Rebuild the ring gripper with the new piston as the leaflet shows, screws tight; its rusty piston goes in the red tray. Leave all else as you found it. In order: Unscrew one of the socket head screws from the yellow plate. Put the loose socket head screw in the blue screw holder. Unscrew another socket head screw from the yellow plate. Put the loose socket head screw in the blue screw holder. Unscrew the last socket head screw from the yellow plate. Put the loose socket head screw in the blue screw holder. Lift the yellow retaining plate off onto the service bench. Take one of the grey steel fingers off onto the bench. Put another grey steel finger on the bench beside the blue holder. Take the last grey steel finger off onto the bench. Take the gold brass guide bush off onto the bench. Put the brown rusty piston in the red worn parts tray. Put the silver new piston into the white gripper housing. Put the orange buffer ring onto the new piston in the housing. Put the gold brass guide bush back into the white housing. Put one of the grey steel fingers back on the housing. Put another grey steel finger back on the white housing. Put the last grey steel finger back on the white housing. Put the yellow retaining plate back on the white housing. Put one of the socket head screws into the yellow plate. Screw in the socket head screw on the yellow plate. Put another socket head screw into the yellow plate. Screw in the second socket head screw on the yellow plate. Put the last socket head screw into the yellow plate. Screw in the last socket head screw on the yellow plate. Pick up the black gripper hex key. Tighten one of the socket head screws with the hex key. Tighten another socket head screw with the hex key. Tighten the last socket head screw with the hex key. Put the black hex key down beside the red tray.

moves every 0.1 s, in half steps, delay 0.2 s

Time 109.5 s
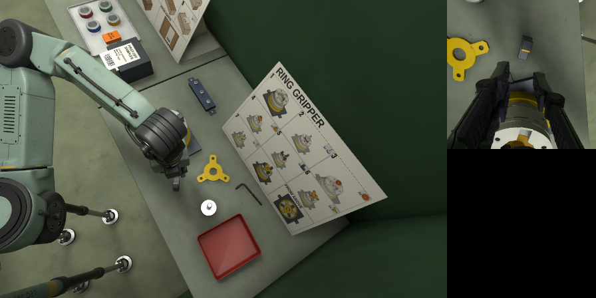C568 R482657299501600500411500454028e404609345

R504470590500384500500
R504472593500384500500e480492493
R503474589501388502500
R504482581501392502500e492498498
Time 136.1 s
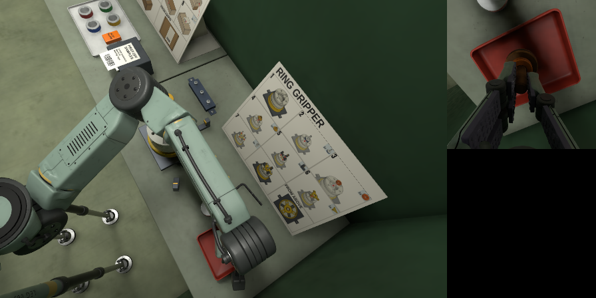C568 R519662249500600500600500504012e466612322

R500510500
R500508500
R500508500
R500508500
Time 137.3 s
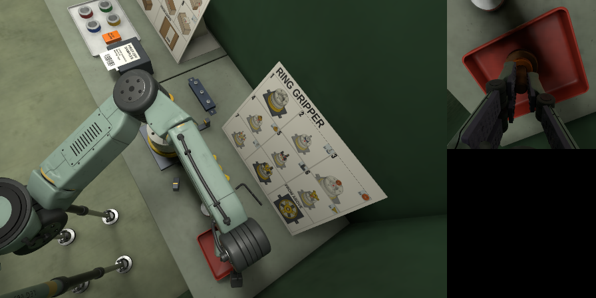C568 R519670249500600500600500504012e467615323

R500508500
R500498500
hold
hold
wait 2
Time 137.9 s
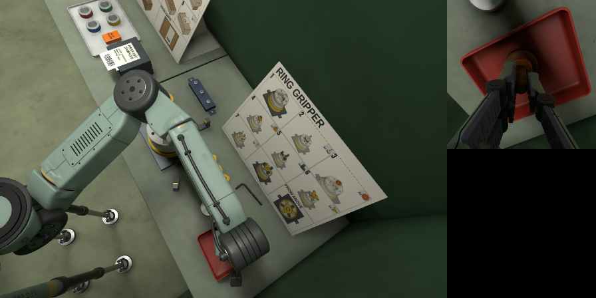C568 R519671249500600500600500504012e467616323

hold
R500500500500500500514
hold
hold
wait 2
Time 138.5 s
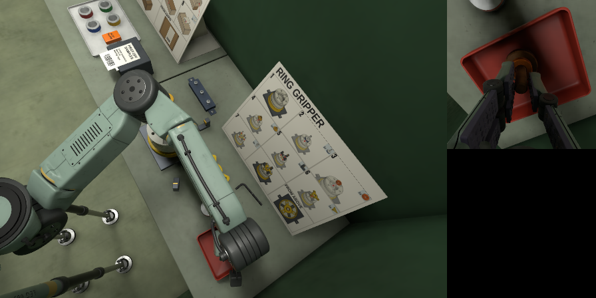C568 R519671249500600500600500504024e467616323

hold
R500498500
R500478500
R500454500
R493452509
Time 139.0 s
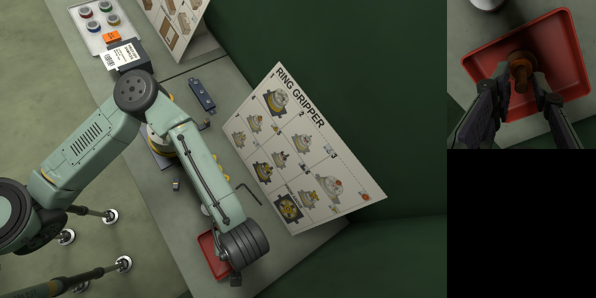C568 R519669249500600500600500504027e467615323

R487468521
R477486548
R466500569e444504547
R459508580e430510555
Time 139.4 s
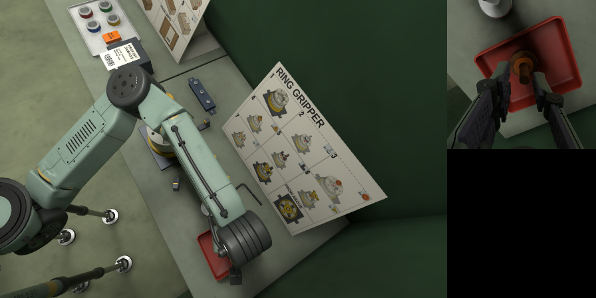C568 R516662254501600500600499504027e462613326

R457508581e427516554
R467506561e446516539
R479504543e463508524
R491502519
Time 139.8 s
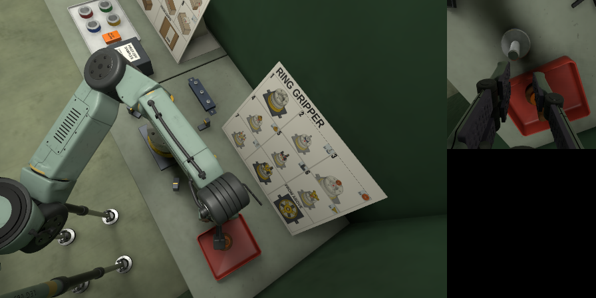C568 R508663270501600500600499504027e448616337

R497502506
hold
hold
R501518502
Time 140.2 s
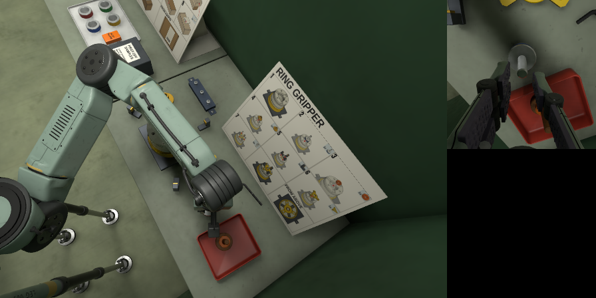C568 R507663273500600500600500504027e446616339

R501536502
R501540502
R501534502
R500520500
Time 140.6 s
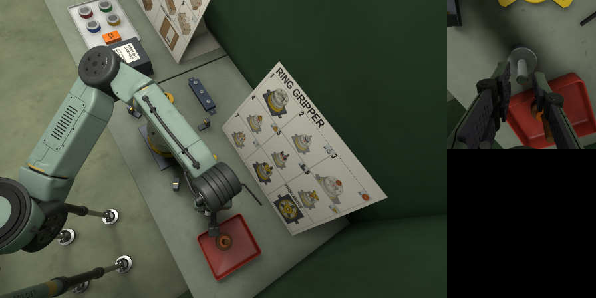C568 R507669273500600500600500504026e446619339

hold
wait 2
R500500500500500500474
hold
hold
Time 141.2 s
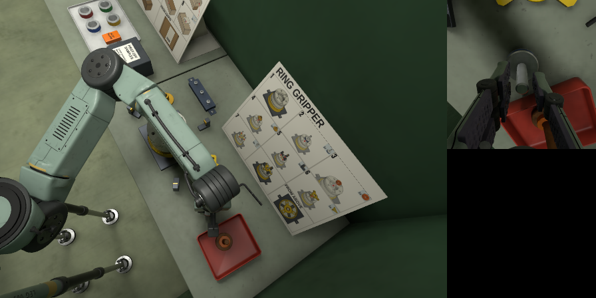C568 R507672273500600500600500504026e446621340

hold
hold
hold
hold
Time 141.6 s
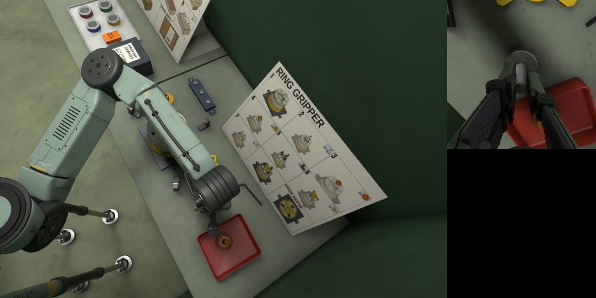C568 R507672273500600500600500504013e446621340

hold
R500486500
R500460500
R498434504e491468493
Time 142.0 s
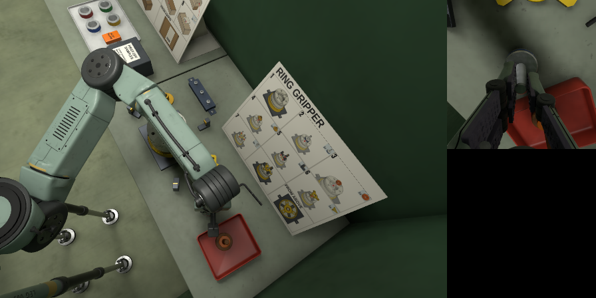C568 R507672273500600500600500504012e446620340

R494418513e483462494
R481420534e465470504
R464434558e443484517
R451446582e421496528
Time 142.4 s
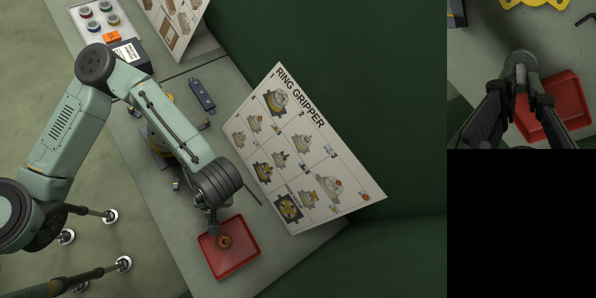C568 R506658275500600500600500504012e442614339

R443458596e409506530
R440464603e389488521
R437468602e391486513
R437466602e393482503
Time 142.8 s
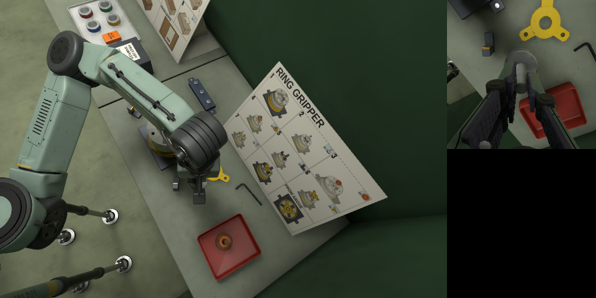C568 R495647293501600500600499504012e422613345

R439466601e400484496
R444470598e413492493
R448474589e419484485
R457490569e438488485
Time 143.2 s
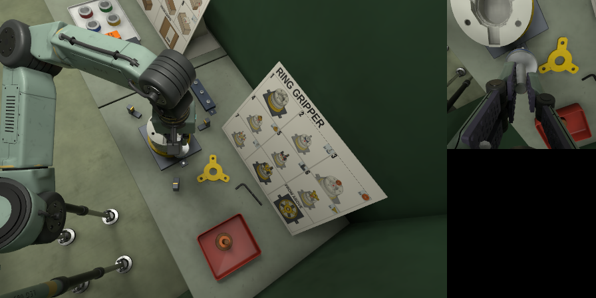C568 R482640315501600500600499504012e400611345

R472512547e460506496
R484530528
R494538513
R498528504
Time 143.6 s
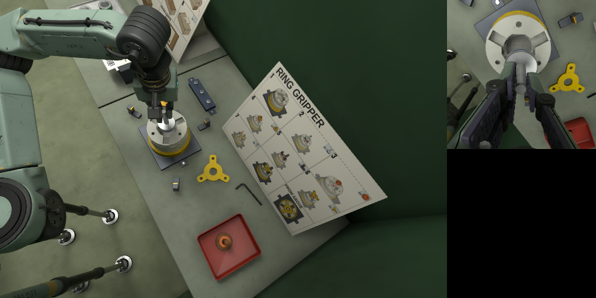C568 R474640329500600500600500504012e390611344

hold
R500502500
hold
hold
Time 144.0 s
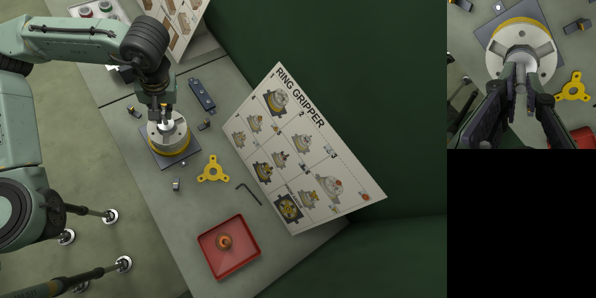C568 R474645330500600500600500504012e389614345

hold
R502502499
R502506499
R499508498
R499508498
R500508500
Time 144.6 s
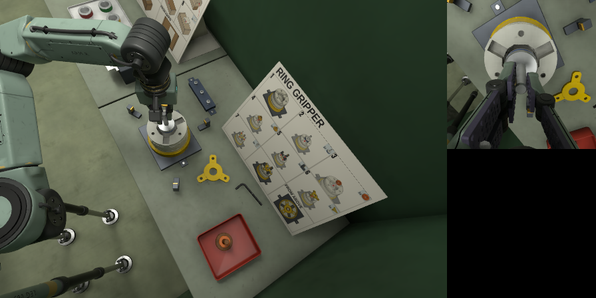C568 R474646330500600500600500504012e389614345

R500508500
R500510500
R500510500
R500510500
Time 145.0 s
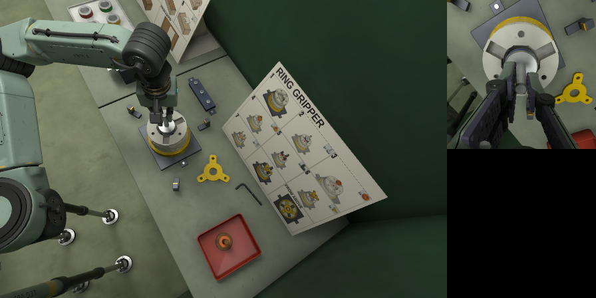C568 R474648329500600500600500504012e389616345

R500510500e495498499
R500510500e492490495
R500508500e492490495
R499508498e495492496
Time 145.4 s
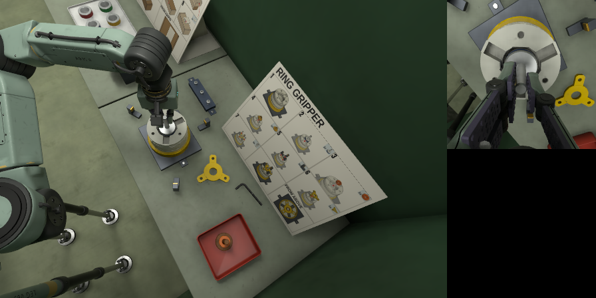C568 R474651330500600500600500504012e388615345

R500508500e495492496
R500510500e495492496
R500510500e495494496
R500508500e496496498
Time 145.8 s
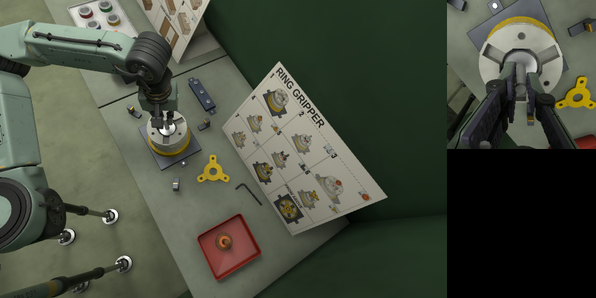C568 R474653330500600500600500504012e387614344

R500508500
R500510500
R500510500
R500510500
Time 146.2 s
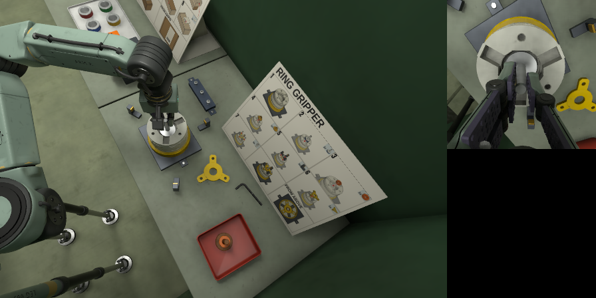C568 R474656330500600500600500504012e387614344

R500510500
R500508500
R500506500
R500506500
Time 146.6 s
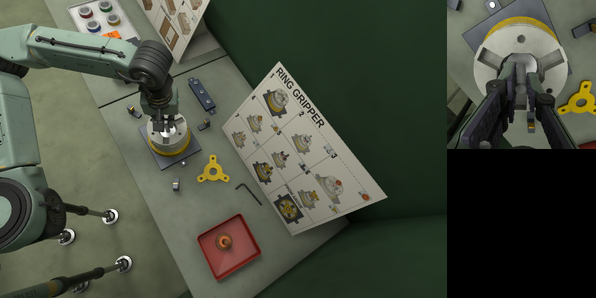C568 R474659330500600500600500504012e386615344

hold
R500498500
hold
hold
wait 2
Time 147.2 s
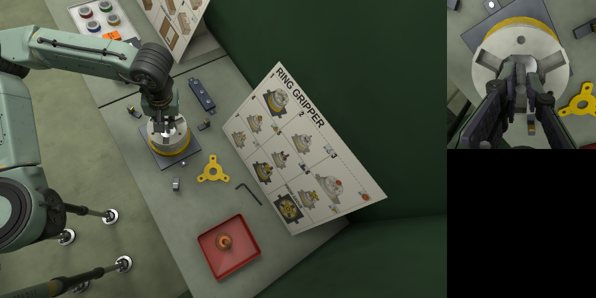C568 R474659330500600500600500504012e386616345

hold
R500500500500500500532
hold
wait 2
R499500498
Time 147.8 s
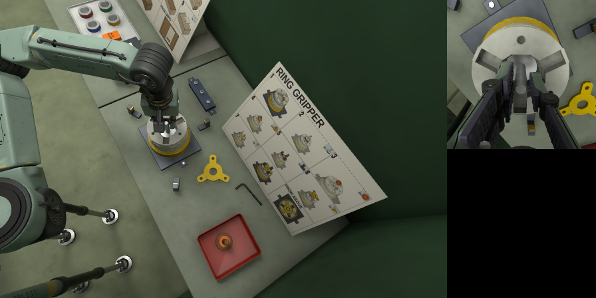C568 R474659330500600500600500504027e386616345

hold
R500498500
R500478500
R502456499
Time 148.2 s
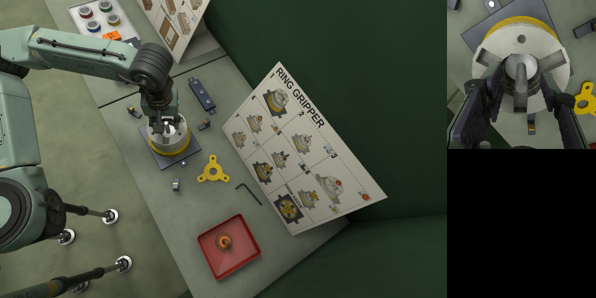C568 R474659329500600500600500504044e386616345

R506456487
R515470470
R532490444
R547506419e560472500
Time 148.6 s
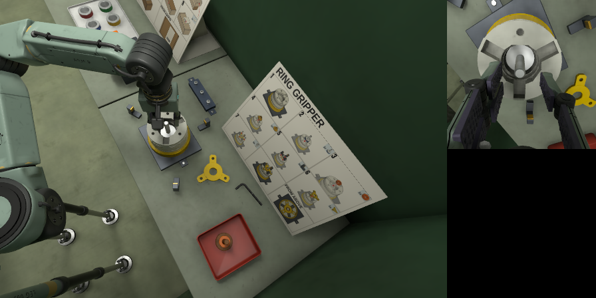C568 R475651327500600500600500504044e389612344

R557516404e575470498
R561516395e598494505
R560516393e609506503
R562518392e614506496
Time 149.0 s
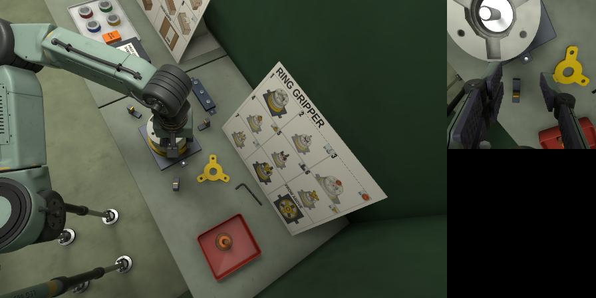C568 R487653307500600500600500504044e406607344

R562518389e623512488
R562516392e618504475
R562516392
R560516393e615510458
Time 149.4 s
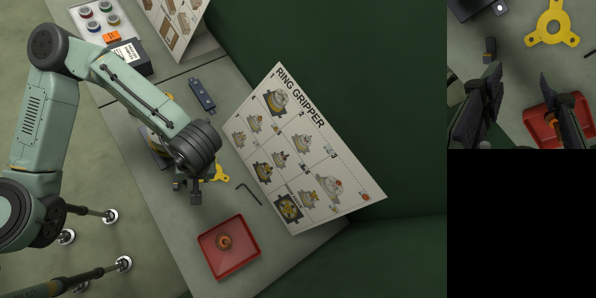C568 R500657283499600500600501504044e432608341

R561516395e616522453
R559518398
R549514413
R539508436
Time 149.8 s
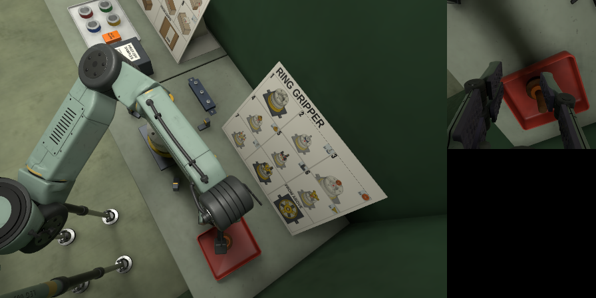C568 R513661260499600500600501504044e456610329

R525506460
R514504476
R507502489
hold
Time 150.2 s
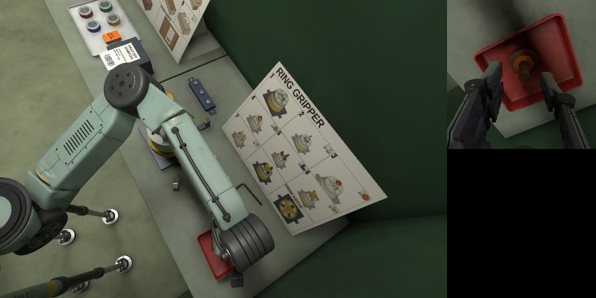C568 R519662249500600500600500504044e465610322

hold
hold
R500500500
R500508500
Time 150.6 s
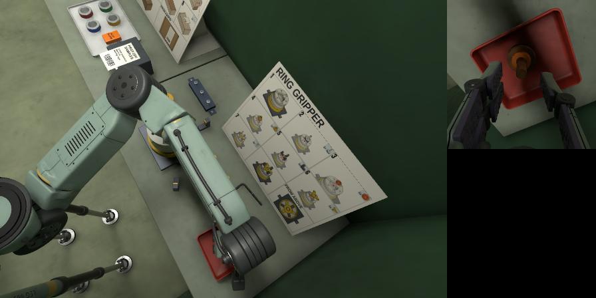C568 R519662249500600500600500504044e466610322

R500528500
R500546500e503514505
R498554501e503518505
R498552501e502520508
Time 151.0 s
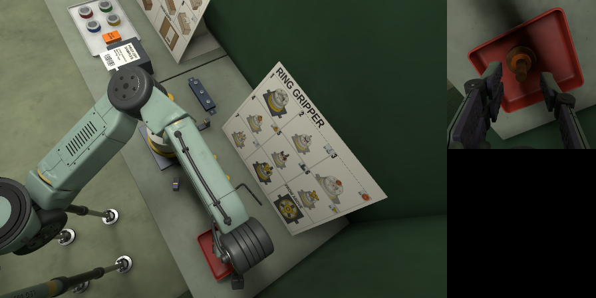C568 R519668249500600500600500504044e466612322

R500546500e505518504
R500536500
R500520500
hold
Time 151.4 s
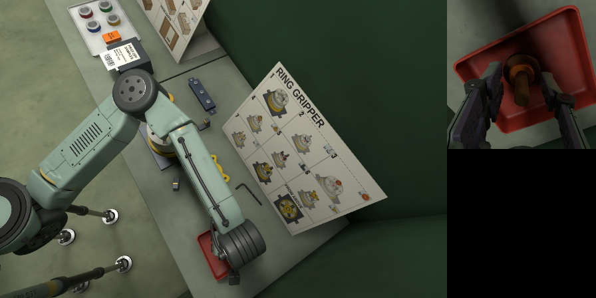C568 R519678249500600500600500504044e467616323

hold
hold
R500500500500500500460
R500500500500500500460
R500500500500500500460
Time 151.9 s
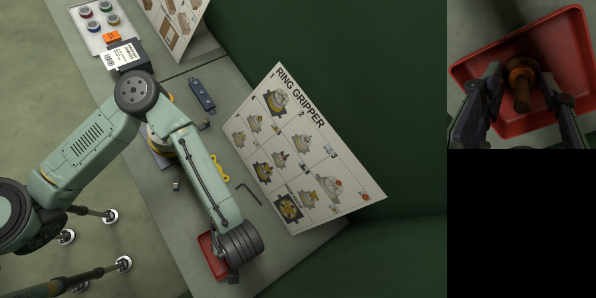C568 R519679249500600500600500504044e467616323

R500500500500500500462
hold
hold
hold
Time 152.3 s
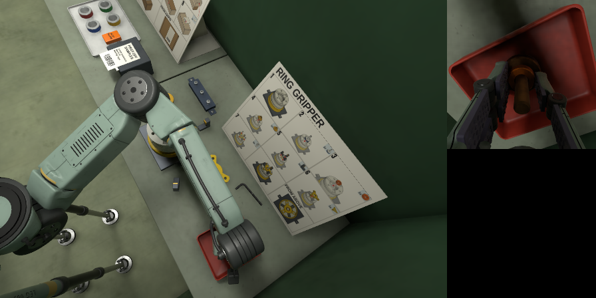C568 R519679249500600500600500504031e467616323

hold
R500490500
R500464500
R500440500
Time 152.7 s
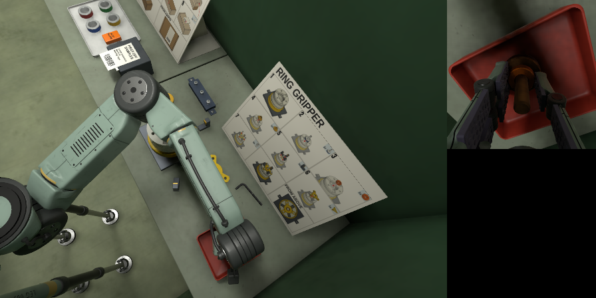C568 R519678249500600500600500504030e467616323

R500424500
R495426508
R485448525e474476511
R473468548e455486531
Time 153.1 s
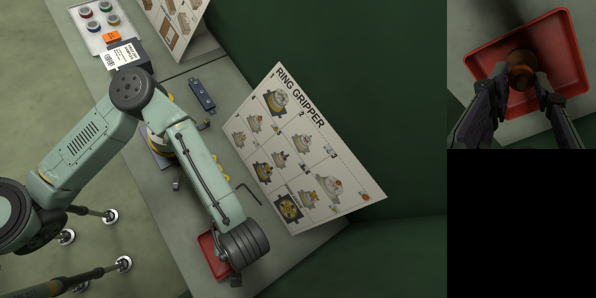C568 R519665249501600500600499504030e465610323

R458478575e433496551
R446480594e415506561
R441482604e405512563
R440484607e401516556
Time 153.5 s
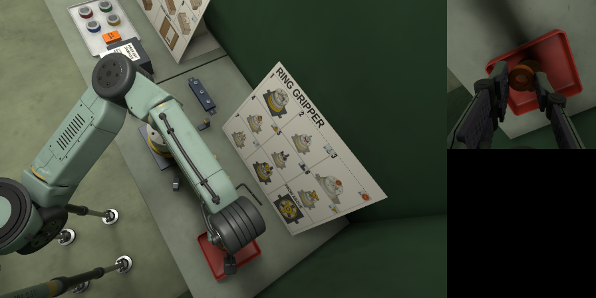C568 R512658262501600500600499504030e451609332

R440484607e400518547
R441482604e401520540
R438482608e399522534
R440482607e394508521
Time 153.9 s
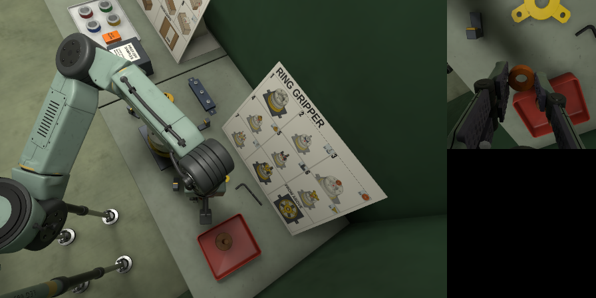C568 R499654285501600500600499504030e429613344

R439482610e387494509
R440482607e394496502
R441482604e397486491
R446486597e414490488
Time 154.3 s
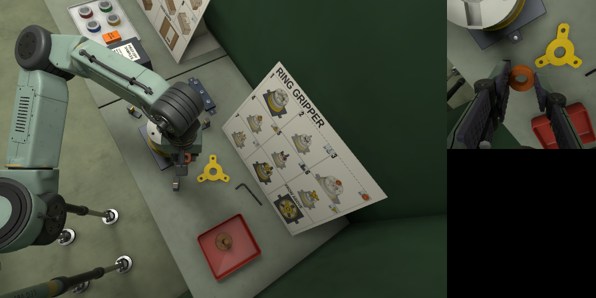C568 R486650308501600499600499504030e405615347

R456490579e437502491
R467500559e451492487
R483514531e469482486
R494520510e484490493
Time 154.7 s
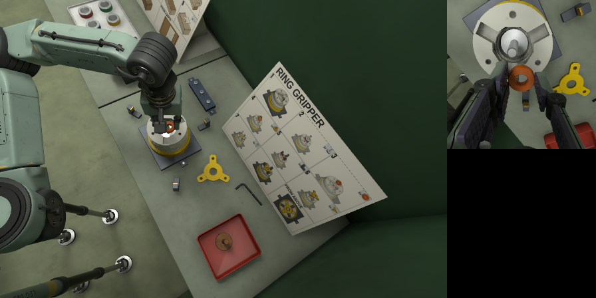C568 R475647327501600499600499504030e389613344

R499514503
hold
hold
hold
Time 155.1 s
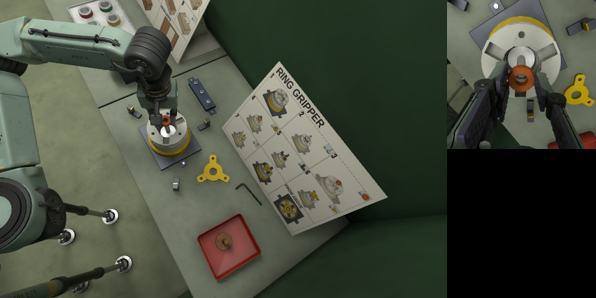C568 R474650330500600500600500504030e387612344

R500502500
R499504498
R499506498
R500510500
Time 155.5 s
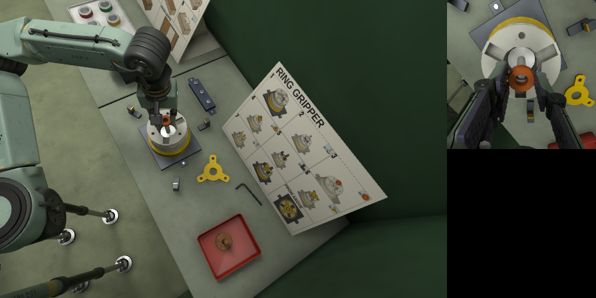C568 R474651330500600500600500504030e387612344

R500512500
R500512500
R500510500
R500512500
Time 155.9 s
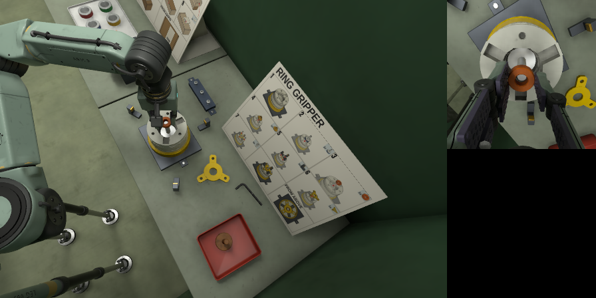C568 R474653330500600500600500504030e387614344

R500512500
R500512500
R500512500
R500512500
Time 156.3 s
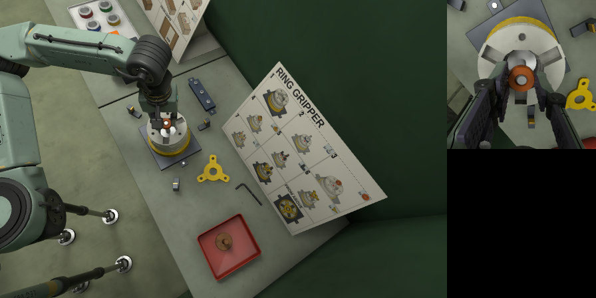C568 R474655330500600500600500504030e387615344

R500510500
R500512500
R500512500
R500510500
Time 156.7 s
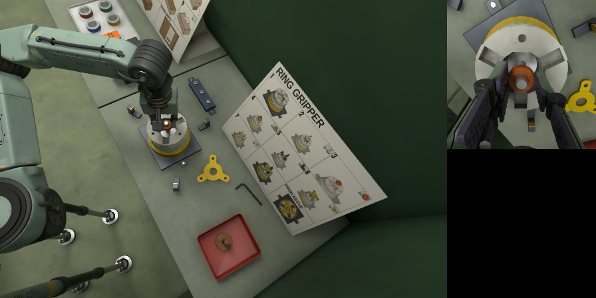C568 R474658330500600500600500504030e387616345

hold
R500502500
hold
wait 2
R500500500500500500510
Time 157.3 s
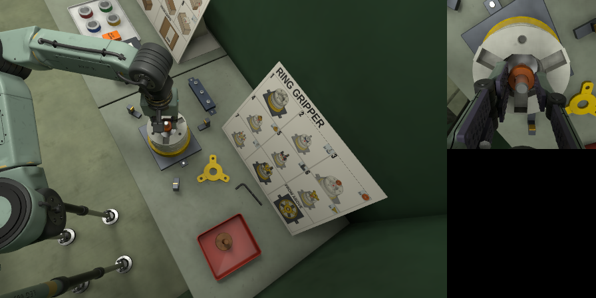C568 R474659330500600500600500504030e386617345

R500500500500500500507
hold
hold
R500486500
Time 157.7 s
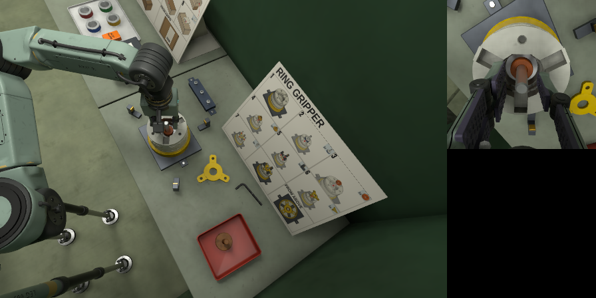C568 R474659330500600500600500504037e386617345

R500462500
R499456505e502476492
R496468516
R493490536
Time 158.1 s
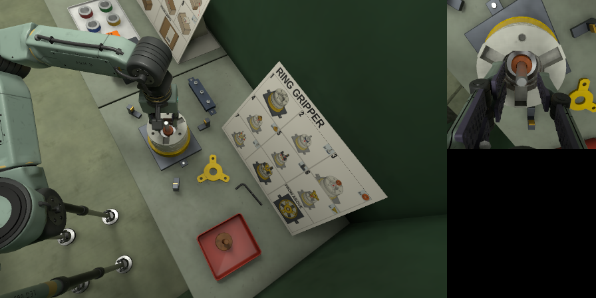C568 R474653330500600500600500504037e387614344

R490512562
R487530584
R484540600e478516499
R481544606e477496493
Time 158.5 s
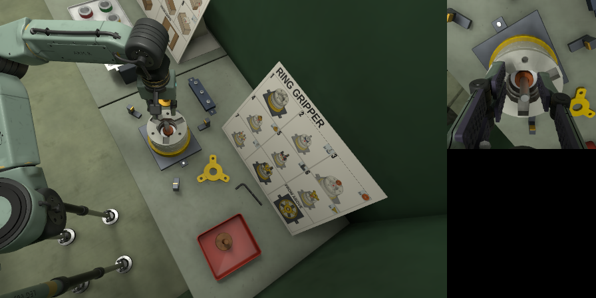C568 R472655342500600499600500504037e384618345

R480544604e485506497
R485544585e493520504
R491548559
R495546531
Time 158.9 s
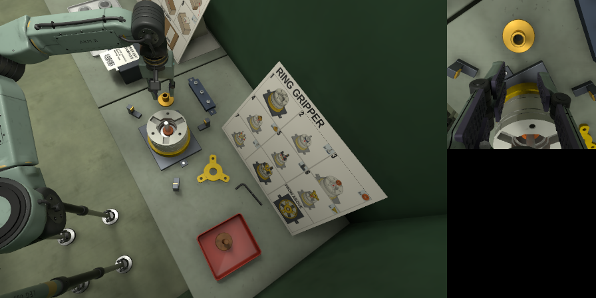C568 R468664363500600499600500504037e381620345

R496544514
R499532505
R501514502
hold
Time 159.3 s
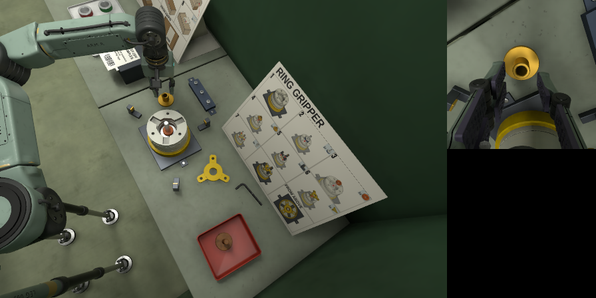C568 R467673368500600500600500504037e380625346

hold
hold
R500514500
R499528498
